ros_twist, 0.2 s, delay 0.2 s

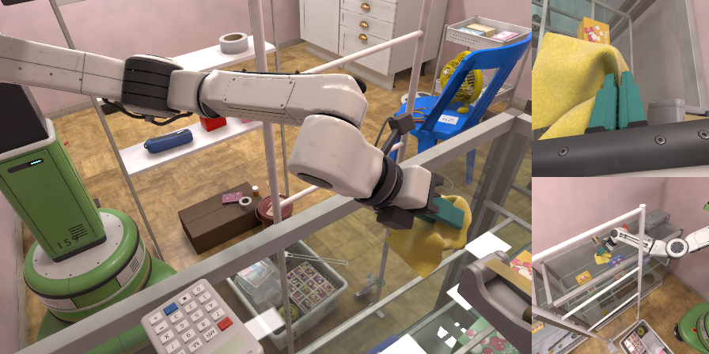R 863 600 1051, 39 71 -59, 76 11 64, 6. Camera 1073 216 1453, -70 34 -63, 50 86 -9

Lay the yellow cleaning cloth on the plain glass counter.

twist: {linear: {x: 0.000, y: 0.000, z: 0.000}, angular: {x: 0.00, y: 0.00, z: 0.00}}
gripper: {position: 0.028}
